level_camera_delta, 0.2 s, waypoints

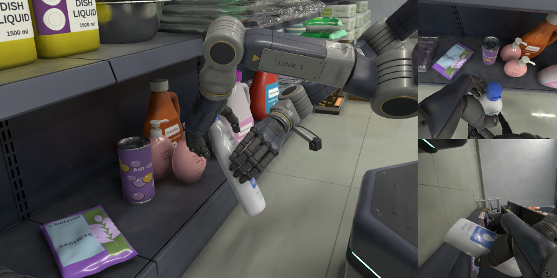R 61 360 712, -73 65 -21, 0 -31 -95, 64, tips 15 3 126, 21 82 126, 4 83 125, -12 83 122, -27 89 109. L 16 284 739, 45 77 45, 88 -48 -7, 59, tips 15 -10 124, 21 -85 126, 4 -83 125, -12 -83 122, -27 -82 111. Camera 487, -1 37 93, 100 2 0

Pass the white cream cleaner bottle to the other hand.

R500499500500500500485t497528499i500483497m500493499r500496500l500500500 L503506504500500500492t500496500i500505500m500505500r500505500l499496498
